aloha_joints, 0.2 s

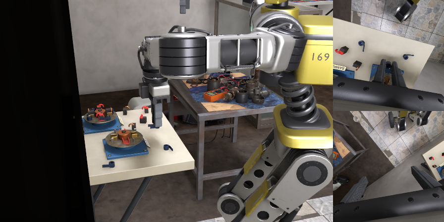R joints -6 130 27 107 -47 93 -150, 344 -314 307, 0 0 -100, 0 100 0, 110. L joints 101 49 -106 122 92 -79 99, 363 169 65, 0 0 -100, -44 90 0, 16. Torso joints 380. Base. Camera 168 1118 511, 16 -90 -40, -99 -17 -1
[1.756, 0.852, -1.856, 2.133, 1.599, -1.382, 1.721, 0.14, -0.110, 2.263, 0.469, 1.871, -0.822, 1.620, -2.613, 1.00, 0.380, 0.000, 0.000, 0.000]

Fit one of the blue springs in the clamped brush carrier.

[1.769, 0.948, -1.845, 2.035, 1.623, -1.420, 1.535, 0.00, -0.110, 2.263, 0.469, 1.871, -0.822, 1.620, -2.613, 1.00, 0.380, 0.000, 0.000, 0.000]
